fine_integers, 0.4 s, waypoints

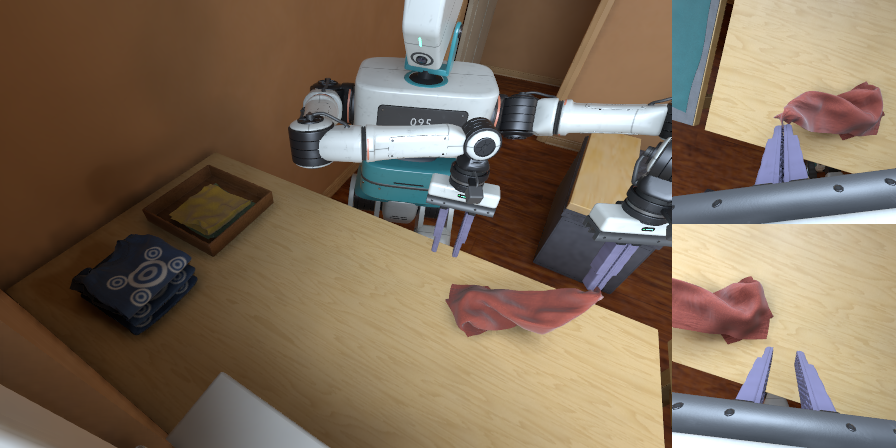R 367 86 108, 12 -1 -99, -18 -98 -1, 34. L 443 350 148, 10 1 -99, 7 -100 0, 2. Base. Camera 906 -67 690, -69 -12 -71, -17 98 0
36689,8637,10790,31213,-2792,1956,3369,44304,34985,14761,-31313,-1081,-1606,214,0,0,0

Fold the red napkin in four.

38147,11524,8839,31727,-2606,1225,3369,44314,34990,14761,-31316,-1077,-1611,453,0,-2,-1
